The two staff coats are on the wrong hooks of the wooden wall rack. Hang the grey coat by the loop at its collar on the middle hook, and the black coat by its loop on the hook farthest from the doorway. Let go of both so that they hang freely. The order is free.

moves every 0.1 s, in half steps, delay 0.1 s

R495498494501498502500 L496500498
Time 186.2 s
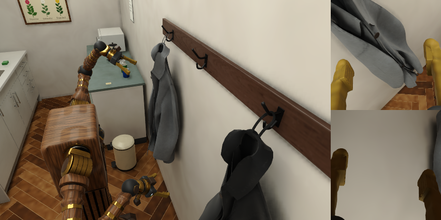C534 R493727419557563553446480582100e416698327 L450631556583554488475516404100e356652594

R493494501e544444499 L496494498
R493484498e543438500 L496484498e520476498
R493468498e541426501 L496470498e518462500
R493452495e538414501 L496452498e518446500
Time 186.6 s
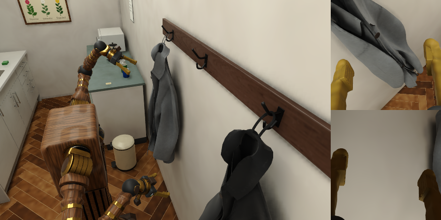C534 R493726420556563554446478581100e416697326 L450630556583554488475516404100e356652594

R493436495e538404501 L495438497e520432498
R493424495e540398500 L496426498e523422496
R493426495e541398501 L496426498e523424496
R495434497e541400501 L496434498e521430497
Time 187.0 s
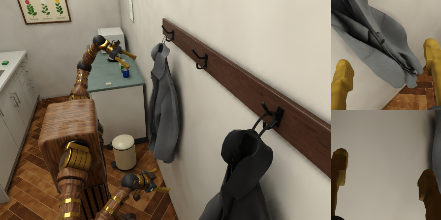C534 R493716420556563554446478581100e416690326 L450621556583554488475516405100e356644594

R495438497e541400501 L496438498e520432498
R495438497e541398501 L496440498e520432498
R493438495e540398500 L496438498e520432498
R493440495e540400500 L495440497e520434498
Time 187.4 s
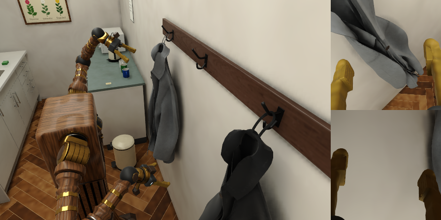C534 R494707420556563554446478581100e416681327 L450611556583554488475516404100e356634593

R493442495e540400500 L495442497e520436498
R493442495e541402501 L495444497e520436498
R493442495e541402501 L496444498e520436498
R493444495e541402501 L496444498e520436498
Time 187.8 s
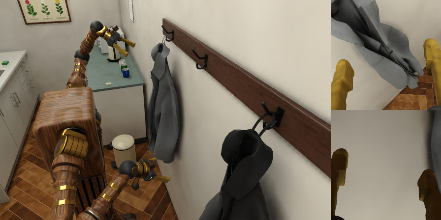C534 R494698420556563554446478581100e416672326 L450602556583554488475516404100e356626593

R493448495e541402501 L496446498e518438500
R493458495e541402501 L496456498e517444501
R493472495 L496472498
hold
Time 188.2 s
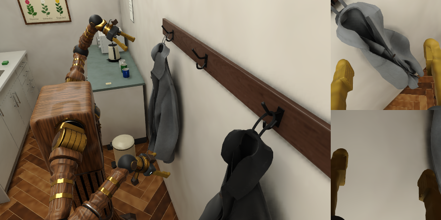C534 R494691420556563554446478581100e416663326 L450595556583554488475516404100e356617593

hold
hold
R493494495
R496490495502498499500
R506480495502500490500
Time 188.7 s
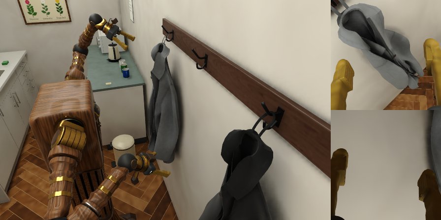C534 R494690420556563554446478581100e416661326 L450594556583554488475516404100e356616594

R526462493501500477500
R549436489501498462500
R572406485499496445500e549446502
R586374480497492430500e549442502
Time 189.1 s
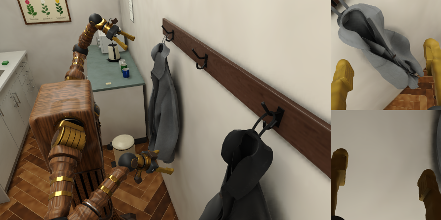C534 R499684419563556554443485581100e416661326 L450594556583554488475516404100e356616594

R592340478494490415500e552436502
R588310476489486400500e551434500
R574282472483484387500e548440503
R551260474474480376500e545442503
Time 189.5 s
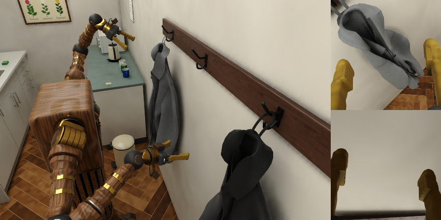C534 R514660417578525557439516577100e419657326 L450594556583554488475516404100e356616594

R522248473465480369500e545442506
R489250475454478362500e542444506
R457266479441478360500
R437294486425480363500
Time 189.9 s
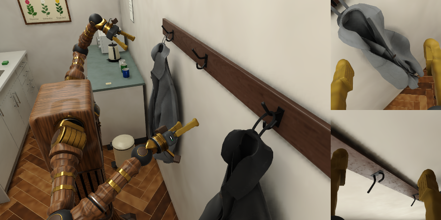C534 R520623415574482565461568563100e422651326 L450594556583554488475516404100e356616594

R427330487412486367500
R430366481403494375500
R442398471396502381500
R463430458391512394500
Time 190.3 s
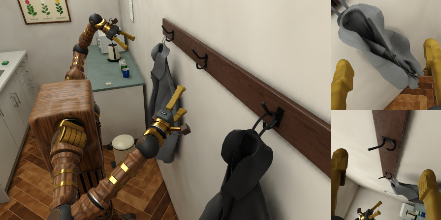C534 R513598414551473582519596520100e425646326 L450594556583554488475516404100e356616594

R487452440388520406500
R510468417390530421500
R525476393395536435500
R532480370403544450500
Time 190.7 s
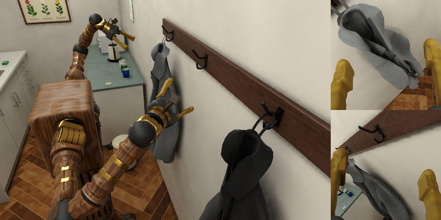C534 R512591404553499585562569463100e427641327 L450594556583554488475516404100e356616594

R534478353412548463500
R528476345422550475500
R520476341431550486500
R511476349442548492500
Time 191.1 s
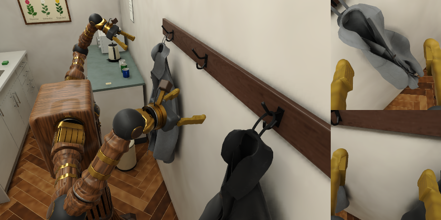C534 R517588382573522564558528424100e428636328 L450594556583554488475516404100e356616594

R502478360453546498500
R495480376463540500500e519464513
R491484399473534503500
R491490423481526503500
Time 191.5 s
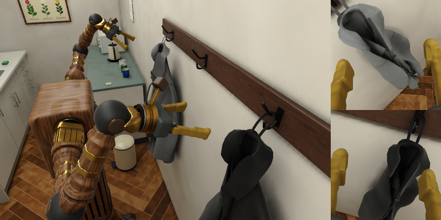C534 R518585360586534538539506408100e429631328 L450594556583554488475516404100e356616594

R492494451489518502500
R495496473
R495496488
hold
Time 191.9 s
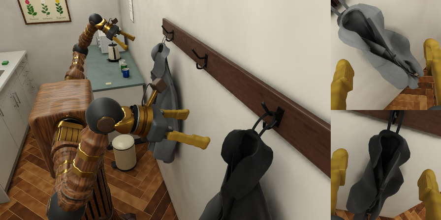C534 R517584352589537527529500404100e429630329 L450594556583554488475516404100e356615594

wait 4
R492496499
hold
R492496499
hold
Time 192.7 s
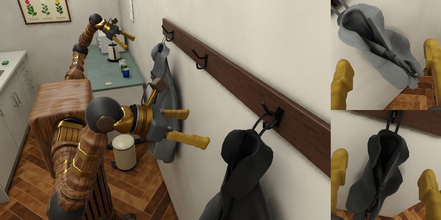C534 R517584352589537527529500404100e429630329 L450594556583554488475516404100e356615594

hold
R498496501500500500460 L495496497499498498460
R519494507 L496488498498494494500
R546492516 L494478500496486490500
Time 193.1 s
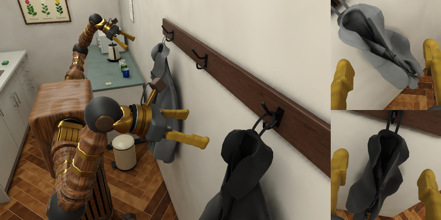C534 R517584352589537527529500404093e429630329 L450594556583554488476516404093e356615594

R576488526 L494464500494478484500
R597486532 L496456501490470480500
R594488532500500500500 L503450503489464475500e530476495
R579490526500500500500 L512448508488462474500e539472493
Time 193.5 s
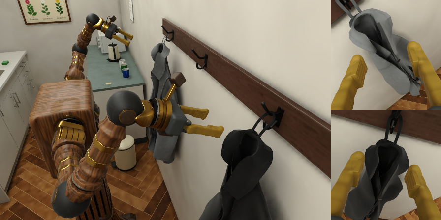C534 R529582356588538527529500404060e433625331 L450589557588547497489514402060e355614593

R550492517 L530450513488460474500
L546450519489462472500
L566452524489462472500
L580454528490464474500
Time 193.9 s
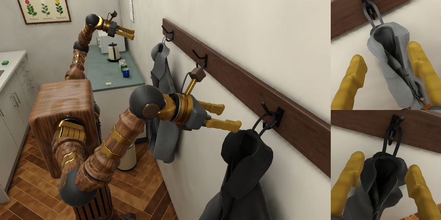C534 R538581358588538527529500404060e437619335 L456582559593535514512508401060e358610592

L592460531491472478500
L596466533494480484500
L587476530496488490500
L569482524498492494500
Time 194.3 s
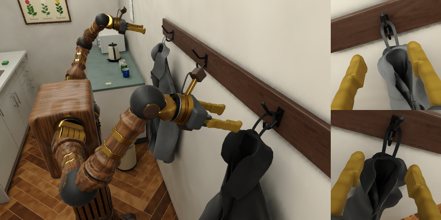C534 R538581358589538527529500404060e437619335 L471576564593526526527501404060e366604589

L543488516
L521492508500498497500
hold
hold
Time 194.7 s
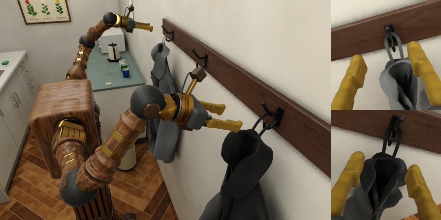C534 R538581358589538527529500404060e437619335 L478574566593524528529500404060e371601587

L496498498
hold
L497500497
L511512501500502503500
L527528503498502504500
L543544507497504508500
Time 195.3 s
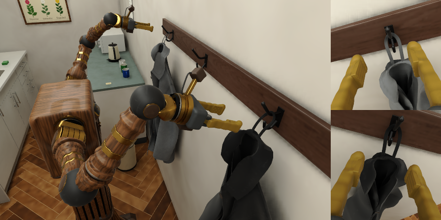C534 R538581358589538527529500404060e437619335 L479575567593524528529500404060e371601587

L553554506497504508500
L559558507496504511500
L558558505498504510500
L551548506498504507500
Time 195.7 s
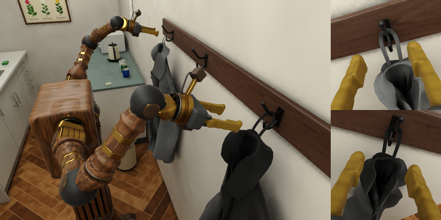C534 R538581359589538527529500404060e437619335 L487582568592529526527500404060e375602587

L541536507498502504500
L535526507
L531520508
L529516506
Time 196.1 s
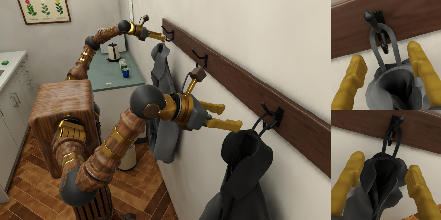C534 R538581359589538527529500404060e437619335 L495589569591532525526500403060e380602587

L527514506
L518510505
hold
hold
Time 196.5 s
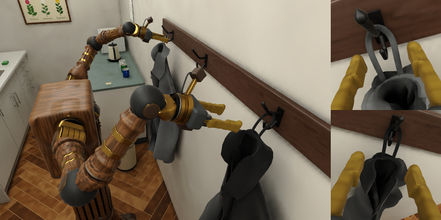C534 R538581358589538527529500404060e437619335 L500592570591532525526500403060e383603587

L496498498
hold
hold
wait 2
L493496498
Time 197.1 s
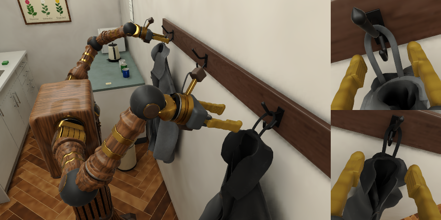C534 R538581358589538527529500404060e437619335 L501592571591532525526500403060e383603586

L489496496
hold
L492496497
hold
hold
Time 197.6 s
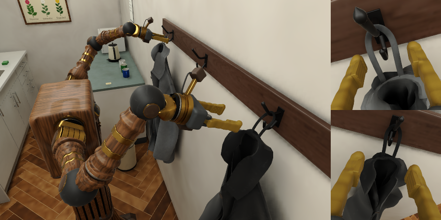C534 R538581358589538527529500404060e437619335 L500592570591532525526500403060e382603587

L496498498500500500460
L496498498500500500460
L496498498500500500460
L496498498500500500460
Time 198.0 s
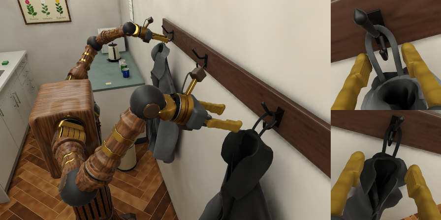C534 R538581358589538527529500404060e437619335 L500592570591532525526500403037e382603587

L496500498500500500490
L496500498500500500490e537506494
L496500498500500500490
hold
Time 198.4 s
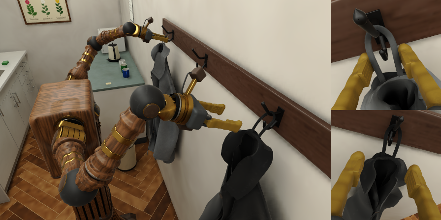C534 R538581358589538527529500404060e437619335 L500592570591532525526500404036e383603587

hold
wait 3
L486492496
L479482494
L471472491
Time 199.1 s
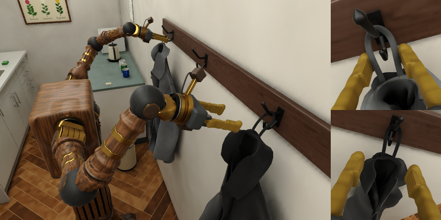C534 R538581358589538527529500404060e437619335 L500592570591532525526500404036e383603587

L464462489
L458446486
L457434484
L459426483
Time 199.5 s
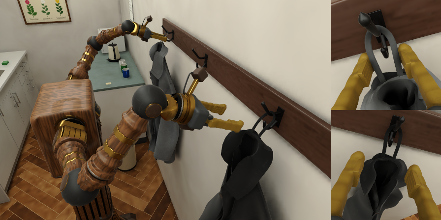C534 R539581359589538527529500404060e437619335 L498589570591534525526500404036e382602587

L456424480
L446428465
L436438445
L432456413
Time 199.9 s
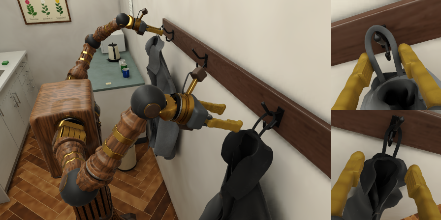C534 R539581359589538527529500404060e437619335 L492580568591533525526501404036e380598585

L439472386499502498500
L462484363
L485490353499504498500
L510492348499506498500
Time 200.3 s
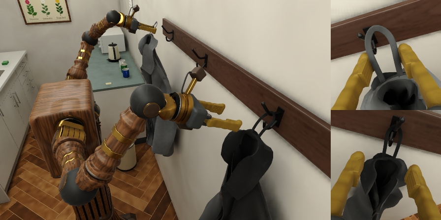C534 R538581359589538527529500404060e437619335 L483575553591533525526501404036e378592581

L523492347499508498500
L533492346500508497500e595458417
L535492346500508497500
L537492348502508499500
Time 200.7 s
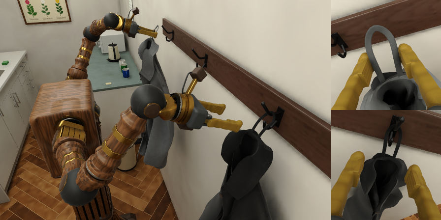C534 R539581359589538527529500404060e437619335 L487575530591533523524500403036e386583570

L538492349502510499500
L537492351
R492498499 L537492351502510499500
L537492351
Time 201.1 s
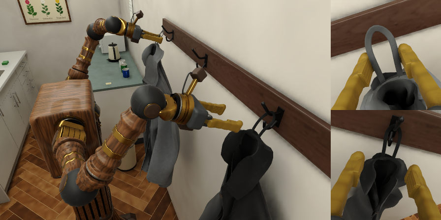C534 R539581359589538527529500404060e437619335 L494575506592533520521500402036e397576554

L538492352500508497500
L544492360500508497500
L551492373
L561494391
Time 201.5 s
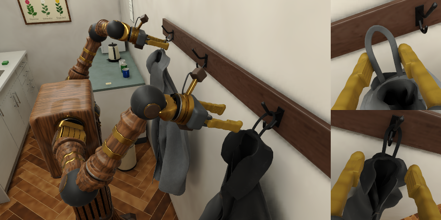C534 R539581359589538527529500404060e437619335 L501574483593533517518500402036e406573534

L568494408
L566494426
L556494446500502497500
L533492468
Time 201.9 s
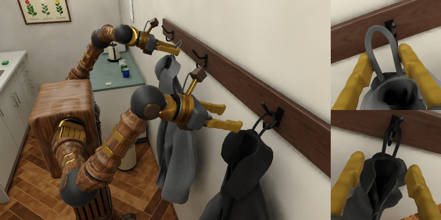C534 R539581358589538527529500404060e437619335 L512575467593534516516500401036e414577516

L514492488
hold
hold
hold
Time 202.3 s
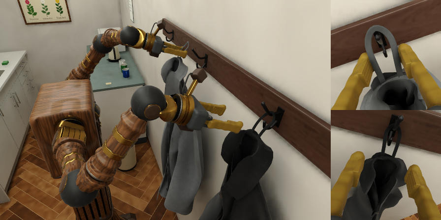C534 R539582358589538527529500404060e437619335 L517575462593533515516500401036e417579509

hold
hold
hold
L487492501
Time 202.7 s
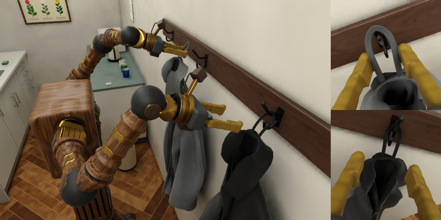C534 R539582358589538527529500404060e437619335 L518575463593533515516500401036e417579509

L486492502
hold
hold
hold
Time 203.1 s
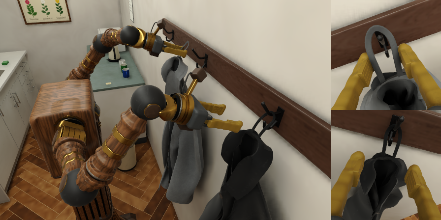C534 R539581359589538527529500404060e437619335 L517574463593533515516501401036e416579509

R511504504 L504500505
R529512506 L521506508
R552522510 L532514512
R563528511 L536518514
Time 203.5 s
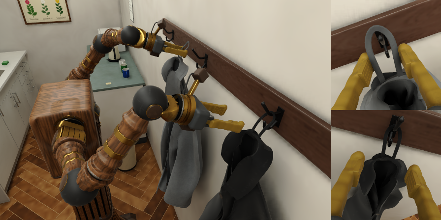C534 R540582359589538527529500404060e438618336 L519575463593533515516500401036e417580509

R567532513 L530524513
R563528514 L521526511
R550524512 L509530508
R539520511e555484547 L504534505
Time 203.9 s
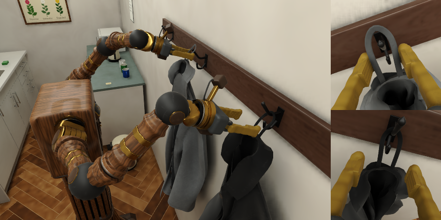C534 R552587361588538527529500404060e442617339 L526579465593533515516500401036e421583509

R531518510e554488546 L504532505
R526516512 L504532505
R523516511 L505526506
R519514510 L505522506
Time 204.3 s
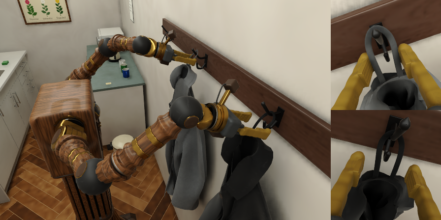C534 R559590362588538527529500404060e446616342 L528585466593533515516500401036e422584511

R511510509 L505518506
L505514506
L504508505
hold
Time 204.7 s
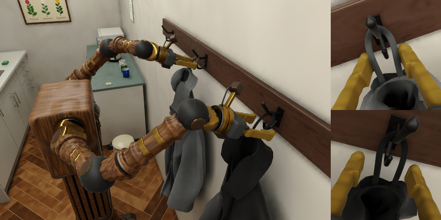C534 R563592363589538527529500404060e448616343 L529589467593533515516500401036e424586512

R493498501 L496498501
hold
hold
hold
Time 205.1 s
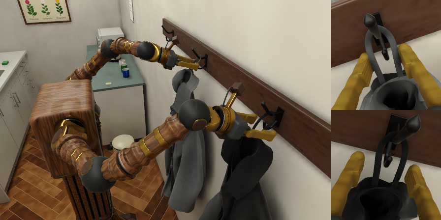C534 R563593363589538527529500404060e448616343 L531590467593533515516500401036e424586512

hold
hold
L492494499
L492494499
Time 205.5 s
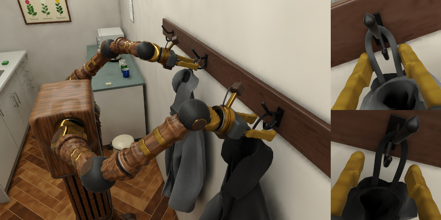C534 R563593363589538527529500404060e448616343 L531590467593533515516500401036e424586512

hold
hold
R490498501500500500460 L492498499499502498524
R490498501500500500460
R490498501500500500460 L492506499
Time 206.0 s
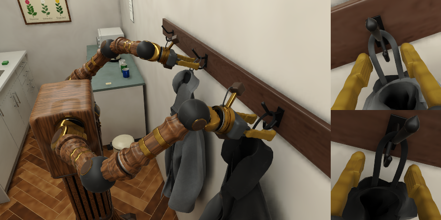C534 R563593363589538527529500404053e448616343 L531589467593532515516500401050e424586512

R493498501500498500460
R493498504500498500490
R493498504500498500490
R493498504500500500490
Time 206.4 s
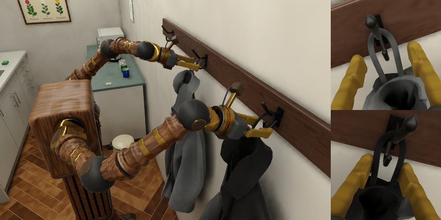C534 R563593363588538527530500404035e448616343 L531590467594532515515500401060e424586512

hold
hold
hold
hold
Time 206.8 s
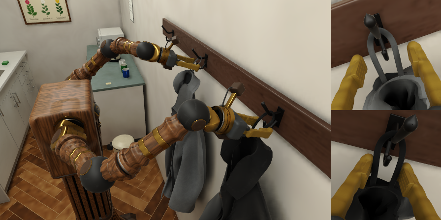C534 R563593363588538527529500404035e448616343 L531590467593532515515500401060e424586512

hold
hold
hold
hold
hold
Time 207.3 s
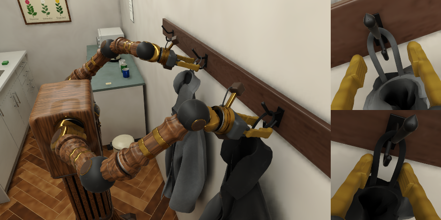C534 R563593363589538527529500404035e448616343 L531590467593532514515500401060e424586512

R484490500 L473492497500500500528
R477482499 L452486494
R469472495 L428478494500500503500
R462460493 L411474496498498507500
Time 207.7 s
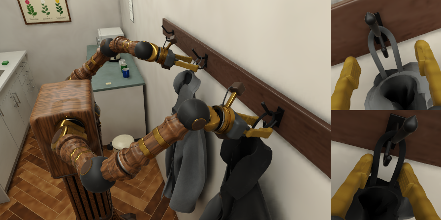C534 R563592363588539527529500404035e448616343 L528589466593532515515500401087e423585513

R458446492 L395476507496496517500
R457436493 L384484519494496527500
R456430496 L383492536490494538500
R451424495 L382498548489492545500
